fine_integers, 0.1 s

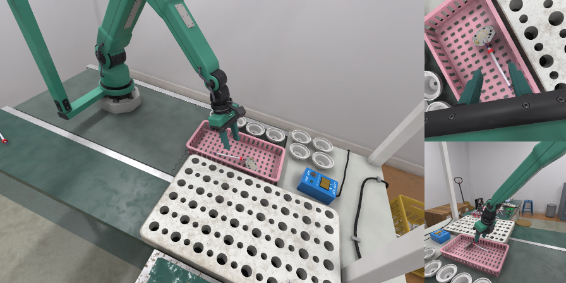R 545 -87 76, 43 -7 -90, -29 -96 -6, 45. Camera 628 -630 599, -19 69 -70, 92 38 12
54463,-8725,7566,30257,-4648,6932,4477

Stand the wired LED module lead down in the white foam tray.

55869,-7953,5569,30351,-4313,6852,4477
